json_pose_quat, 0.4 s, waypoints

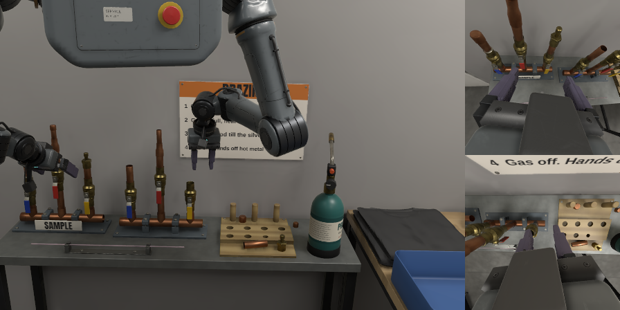R 332 -256 994, 26 -5 -96, -19 -98 0, 43. L 375 171 1006, 67 -42 -62, -53 -85 0, 94. Base. Camera -934 153 1472, 88 -36 -32, -37 -93 3
{"right": {"position": [0.332, -0.256, 0.994], "rotation": [0.010, 0.987, -0.094, 0.133], "gripper": 0.043}, "left": {"position": [0.375, 0.171, 1.006], "rotation": [0.121, 0.865, -0.248, 0.420], "gripper": 0.094}, "base": [0.000, 0.000, 0.000]}

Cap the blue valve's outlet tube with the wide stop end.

{"right": {"position": [0.332, -0.309, 1.003], "rotation": [0.010, 0.989, 0.046, 0.140], "gripper": 0.042}}
